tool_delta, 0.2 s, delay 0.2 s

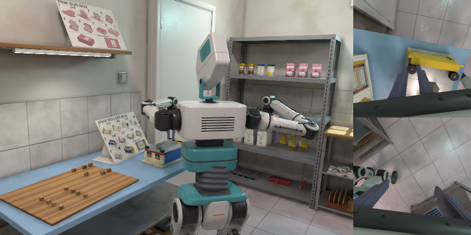R 566 463 1708, 0 100 0, 97 0 23, 128. L -25 518 1943, 0 100 0, 95 0 -30, 24. Base. Camera 635, 1 19 98, 100 -3 0

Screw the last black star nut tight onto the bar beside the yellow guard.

R500500500 L500500501500500500515 B500500500
